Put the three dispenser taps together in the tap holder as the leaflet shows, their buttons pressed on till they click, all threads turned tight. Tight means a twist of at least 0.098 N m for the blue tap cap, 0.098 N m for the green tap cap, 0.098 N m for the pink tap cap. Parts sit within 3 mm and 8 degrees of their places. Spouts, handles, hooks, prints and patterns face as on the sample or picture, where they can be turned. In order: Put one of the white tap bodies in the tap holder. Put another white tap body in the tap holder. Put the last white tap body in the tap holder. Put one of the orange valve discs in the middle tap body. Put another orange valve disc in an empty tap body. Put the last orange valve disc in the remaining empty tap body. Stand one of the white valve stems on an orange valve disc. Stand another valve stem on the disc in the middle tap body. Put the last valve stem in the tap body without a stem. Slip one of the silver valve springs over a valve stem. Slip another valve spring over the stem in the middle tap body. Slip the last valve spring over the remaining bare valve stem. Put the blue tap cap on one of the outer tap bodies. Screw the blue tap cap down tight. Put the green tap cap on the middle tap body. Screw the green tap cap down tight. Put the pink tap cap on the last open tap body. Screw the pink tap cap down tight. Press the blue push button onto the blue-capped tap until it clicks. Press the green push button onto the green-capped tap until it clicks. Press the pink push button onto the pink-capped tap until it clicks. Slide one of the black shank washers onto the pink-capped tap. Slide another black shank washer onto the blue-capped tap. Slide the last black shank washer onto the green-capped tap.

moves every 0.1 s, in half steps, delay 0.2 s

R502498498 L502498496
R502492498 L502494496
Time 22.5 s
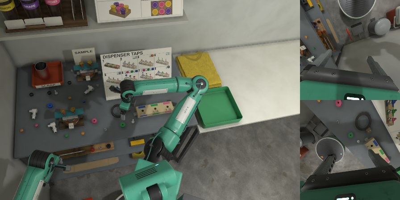C558 R498797420500600500530500595110e590751434 L418791325499600500471500404110e406745233

R500480496e496484504 L500482498e500484502
R500464496e496466504 L500464498e500466502
R502452496e496456504 L502450496e500454502
R502442496e496458504 L502442496e500452502
R502444496e496458504 L502446498e502454502
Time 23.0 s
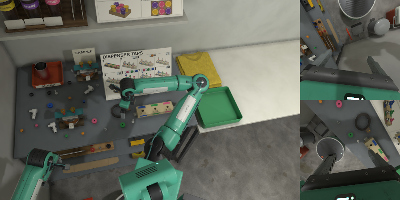C558 R498791420500600500530500595110e589745434 L418784325499600500471500404110e407739233

R502456498e496460502 L502456498e500460502
R502460498e498462502 L502460496e500462502
R500460498e496462504 L500460496e500462502
R502460496e496462504 L500460496e500462502
R502468496e498460502 L502468498e498466502
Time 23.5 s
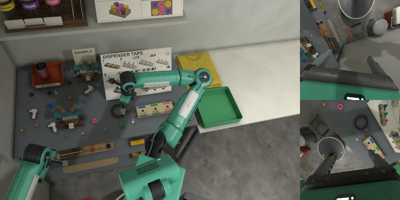C558 R498779420500600500530500595110e589734434 L418772325499600500471500404110e407728233

R502482496e498472502 Le498478502
L502496496
R500498498
hold
hold
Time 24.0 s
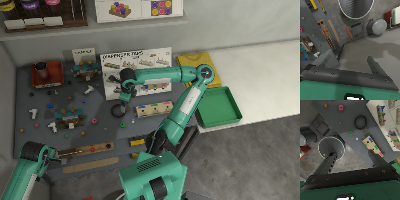C558 R498775420500600500530500595110e590729434 L418769325499600500471500404110e406723233

hold
B500499492
B499497476
B498495458
B497494444
B496493436
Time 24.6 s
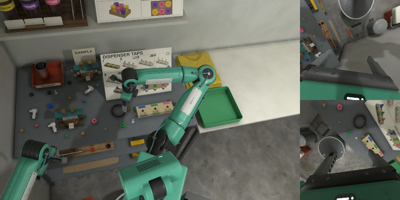C558 R504775422500600500534500594110e600729431 L420768331500600500467500406110e404723243

B496493434
B497493439
B498494449
B498496463
B499498481
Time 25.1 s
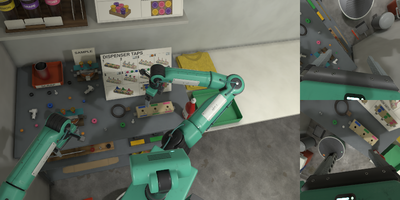C558 R539775429500600500554500584110e632729417 L436768359499600500447500415110e401722275

L498498496 B500499488
B500497478
B499495460
B499493445
B499492437
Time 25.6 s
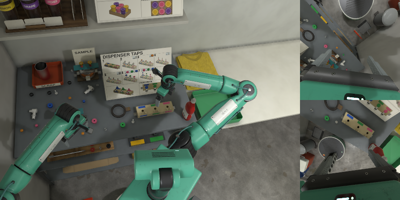C558 R551775429500600501561499579110e645729409 L443768368500600500439500421110e401723290

B499492434
B499493438
B500494446
B500495461
B500498479
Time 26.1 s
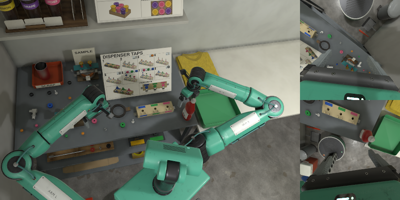C558 R586775427500600500577500563110e672729386 L467768392499600500423500436110e407722323

B500499488
B500498480
B501495463
B502494447
B502492438
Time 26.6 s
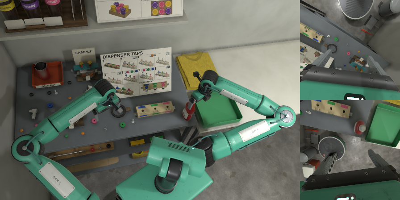C558 R598775423500600500583499556110e681729375 L476768399500600500418500443110e412723337

B502492434
B502492437
B501494445
B501495458
B501498476
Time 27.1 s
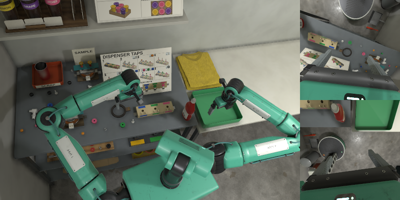C558 R629775411500600500593500536110e698729346 L505768415499600500407500463110e427722368

B501499487
B501498483
B502496466
B503495450
B504494438
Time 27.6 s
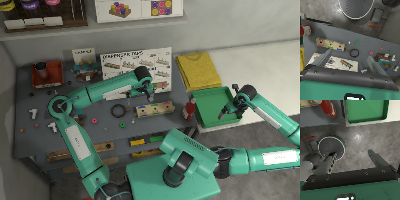C558 R639775404500600500596500528110e703729334 L516768419500600500404500472110e435723380

B504493434
B504493436
B503494444
B503496456
B502498474
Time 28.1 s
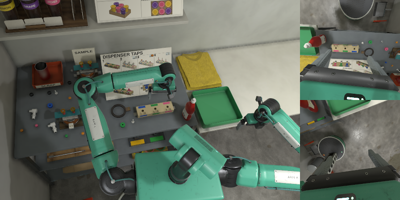C558 R665775385500600500600500506110e710729301 L548768426500600500400500494110e459722406

hold
hold
hold
hold
hold
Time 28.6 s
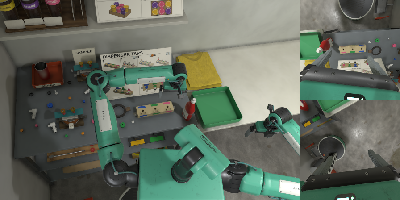C558 R670775378500600500600500499110e711729295 L556768427500600500400500500110e465723411

hold
hold
hold
L479496506502498500478
L462492514504494502500
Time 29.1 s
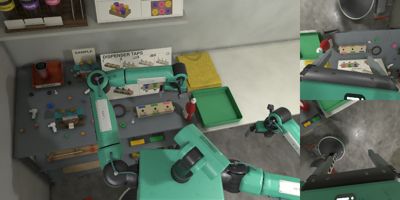C558 R670775378500600500600500499110e710729295 L556768427500600501400500500110e465722411

L441490524506490505500
L426490532505488507500
L411492541507488507500
L400496547509486507500
L394504549509484509500e439500471
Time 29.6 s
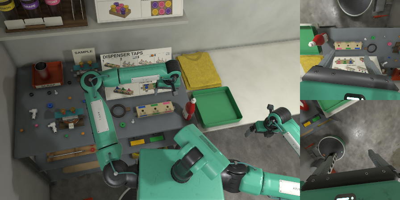C558 R670775378500600500600500499110e710729295 L543767433496600504400496492088e454722407

L394508549509484509500
L396512547509484507500
L398518547511484507500
L396524547511484507500
L398526547511484507500
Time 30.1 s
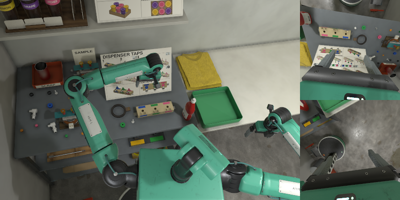C558 R670775378500600500600500499110e710729295 L516769446488599511403491478088e438724399

L398530547511484507500e459516473
L400534545511484507500e461516474
L402536546511484505500e464520476
L404538546511486505500
L402542546513484506500
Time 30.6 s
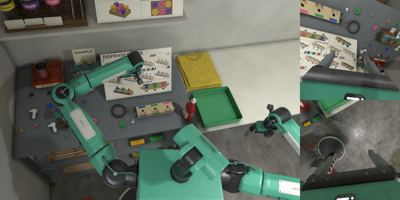C558 R670775378500600500600500499110e710729294 L490777459480596518408488463088e426729392

L405546544513484506500
L407550542513486506500
L409552540513486506500
L411554541513486506500
L413558541513486506500
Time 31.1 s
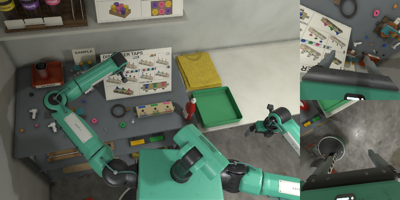C558 R670775378500600500600500499110e710729295 L465789471473593525414488450088e419737386

L417562539514486504500
L419568537514484504500e494528497
L426576534514486504500e500530504
L432580533516486504500e500534502
L441588528516486504500
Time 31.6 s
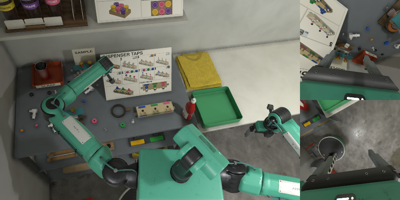C558 R670775378500600500600500499110e710728294 L443806482465588531423492437088e416745385

L451592523514486504500
L466588514512488503500
L479576510512492501500
L489558505510494501500
L494544499508494501500
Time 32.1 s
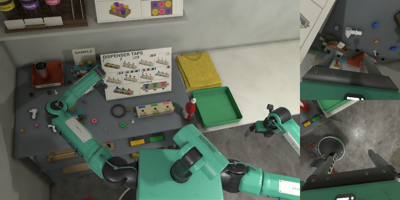C558 R670775378500600500600500499110e710729294 L430829488458583537431497428088e418755387

L500530498
L500516498504498500500
L500506498
hold
hold
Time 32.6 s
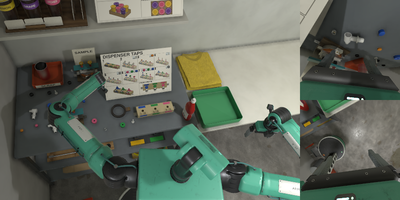C558 R670775378500600500600500499110e710729294 L429839489456581540433500426088e419759387

hold
hold
hold
L500496498
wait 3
L498500496
L499504494
L499508492
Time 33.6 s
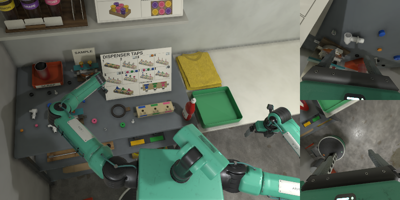C558 R670775378500600500600500499110e710729295 L429838489456581540433500426088e419759387

L499510492
L499510494
L498510496
L498510496
L498510496
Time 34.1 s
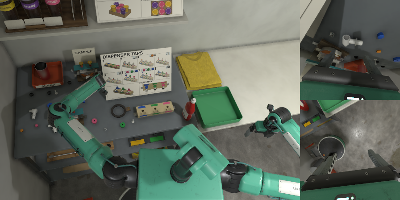C558 R670775378500600500600500499110e710729294 L429841488456581540433500426088e419760387

L498510496
L498510496
L498510496
L498510496
L498510496
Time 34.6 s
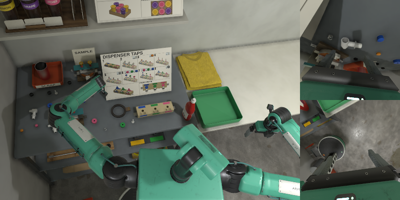C558 R670775378500600500600500499110e710729295 L428844487456581540433500426088e419762387

L500510496
L500508498
L500510498
L498510498
L498510496
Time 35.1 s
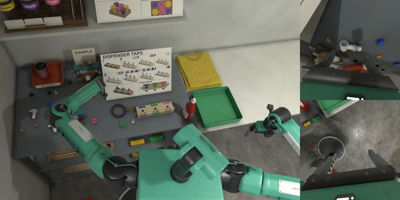C558 R670775378500600500600500499110e710729294 L428847487456581540433500426088e419763387

L500510498
L500510498
L500510498
L498510498
L498510498
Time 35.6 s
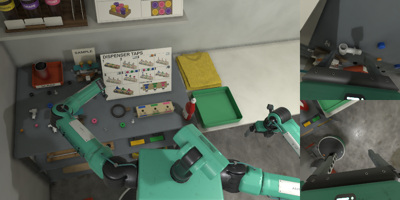C558 R670775378500600500600500499110e710729295 L428851487456581540433500426088e420765388

L498510498
L500510498
L500510498
L500510498
L500508498
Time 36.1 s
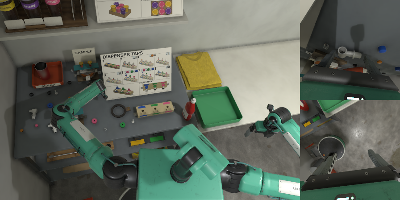C558 R670775378500600500600500499110e710729294 L428854487456581540433500426088e421766388

L500506498
hold
hold
L500498498500500500474
hold
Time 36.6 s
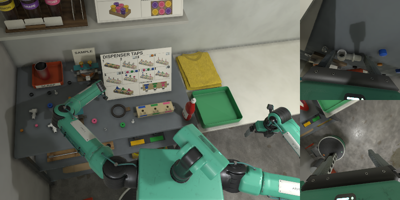C558 R670775378500600500600500499110e710729294 L428855487456581540433500426088e421767389

hold
hold
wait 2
L498486498
L500472496500500498500
L506452483501496488500
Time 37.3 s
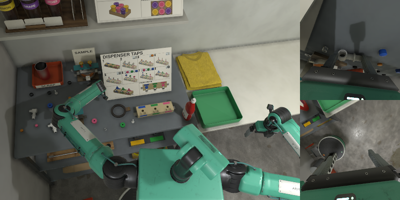C558 R670775378500600500600500499110e710729294 L428855487456581539433500426070e421767388

L514442463500492478500e462466464
L533446439501490470500e455466455
L555458423502488466500
L575472424500488464500
L588480433498486464500
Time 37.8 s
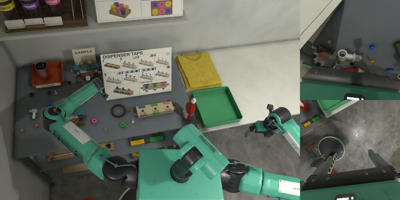C558 R670775378500600500600500499110e710729294 L435843476470587538440514422070e411760378

L599486444498486464500
L604490453496486461500
L607490461496486461500
L610490468496486463500e509508511
L611488474494486463500e514504520
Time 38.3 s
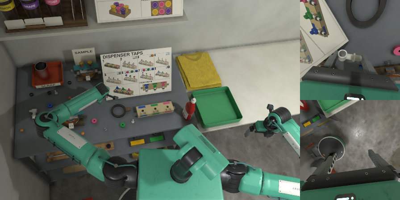C558 R670775378500600500600500499110e711729295 L460839463496594535457530415070e407760373

L611488480494486463500
L612490484492486465500
L612488486492486465500
L612486490492488465500
L610488492492488465500
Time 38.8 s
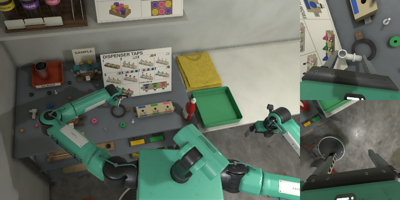C558 R670775378500600500600500499110e710729295 L490836458522593531480535409070e412763379

L611486494490486465500e533520534
L611486496488486464500e535520534
L611484498488488464500e538526534
L611486496488488464500e541532533
L609486496486488466500
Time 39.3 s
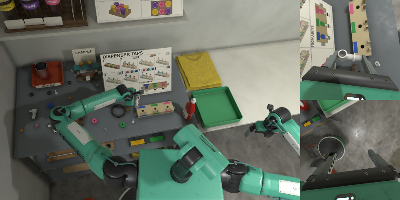C558 R670775378500600500600500499110e710729295 L520833457547585526501529404070e421769388

L609484496486490466500
L610486492486490466500
L608490488486490466500
L595496482485492470500
L577504478487494474500e537536512
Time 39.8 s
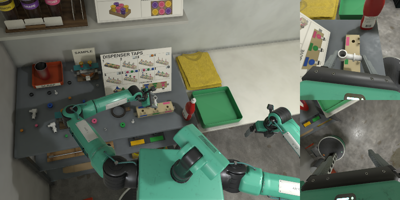C558 R670775378500600500600500499110e710729295 L549830456568570521517513402070e433779395

L551516479490494481500
L528524483494496485500
L509522489495498489500
L501512494
L498506498
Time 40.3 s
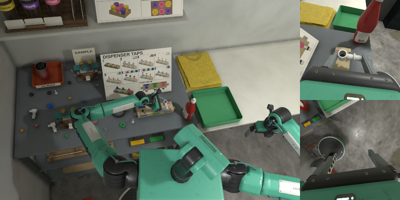C558 R670775378500600500600500499110e710729295 L562835452578560518522500402070e439788396

hold
hold
hold
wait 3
L496498498
hold
